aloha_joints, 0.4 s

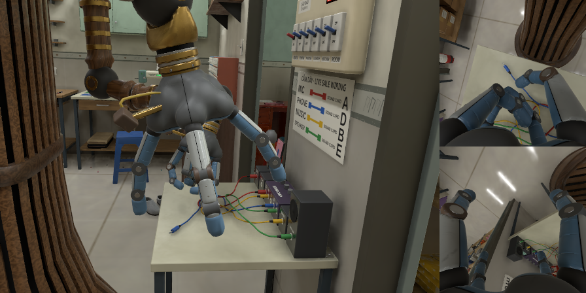R joints 106 76 -127 133 43 -63 -50, 398 -459 1048, 25 0 -97, 1 100 0, 195, tips 0 -110 179, 109 0 179, 0 109 179, -109 0 179. L joints -6 -4 -21 97 26 -101 1, 367 -58 874, -32 -33 -89, -85 52 12, 22, tips 0 21 163, -26 0 111, 0 -21 163, 10 0 143. Torso joints 613. Base. Camera 356 -945 1248, 11 96 -26, 99 -10 4
[-0.111, -0.067, -0.359, 1.694, 0.445, -1.763, 0.010, 0.11, 0.000, 0.021, 0.163, -0.026, 0.000, 0.111, 0.000, -0.021, 0.163, 0.010, 0.000, 0.143, 1.859, 1.329, -2.225, 2.318, 0.757, -1.094, -0.868, 1.00, 0.000, -0.110, 0.179, 0.109, 0.000, 0.179, 0.000, 0.109, 0.179, -0.109, 0.000, 0.179, 0.613, 0.000, 0.000, 0.000]

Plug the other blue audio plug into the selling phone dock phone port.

[-0.121, -0.060, -0.372, 1.617, 0.482, -1.690, -0.009, 0.11, 0.000, 0.021, 0.163, -0.026, 0.000, 0.114, 0.000, -0.021, 0.163, 0.020, 0.000, 0.130, 1.859, 1.329, -2.225, 2.318, 0.757, -1.094, -0.868, 1.00, 0.000, -0.110, 0.179, 0.109, 0.000, 0.179, 0.000, 0.109, 0.179, -0.109, 0.000, 0.179, 0.613, 0.000, 0.000, 0.000]
